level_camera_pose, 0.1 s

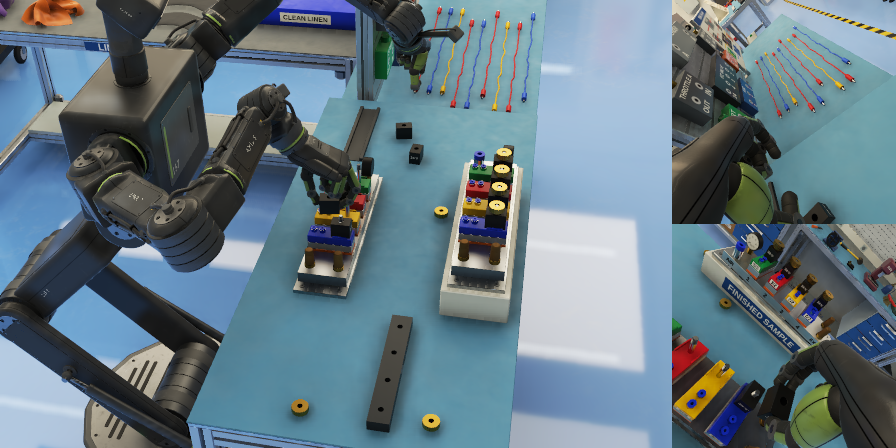R -41 963 1301, 0 100 0, 100 0 -6, 31, tips 14 23 124, 23 69 125, 6 69 125, -11 43 56, -22 42 51. L 152 991 1763, 1 100 3, -24 3 -97, 24, tips 17 -20 106, 16 -74 107, 7 -44 74, -10 -40 66, -21 -39 60. Base. Camera 1122, -2 62 79, 100 3 0
R490741575500600500600500494031t500500500i500500500m500500500r500500500l500500500 L538748691501600503476503403024t500500500i500500500m500500500r500500500l500500500 B500500500

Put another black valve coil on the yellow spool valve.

R495739586500600500599500484016t501516496i499491498m500492497 Lm500500499l500500499
